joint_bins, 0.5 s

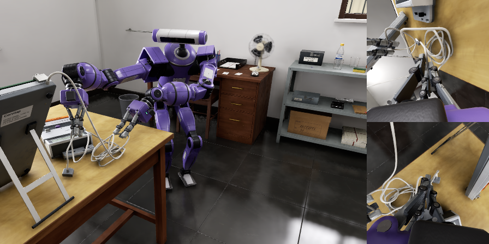R joints 95 77 -15 43 66 -79 -10, 795 -611 920, 56 -3 -83, -13 -99 -5, 0. L joints 118 6 -60 55 -137 41 119, 731 -435 860, 53 -69 -50, -31 39 -87, 4. Torso joints 234. Camera 1815 -474 1376, -88 26 -40, 28 96 1

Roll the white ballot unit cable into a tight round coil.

128 128 128 128 128 128 128 0 125 128 127 128 130 131 125 12 128
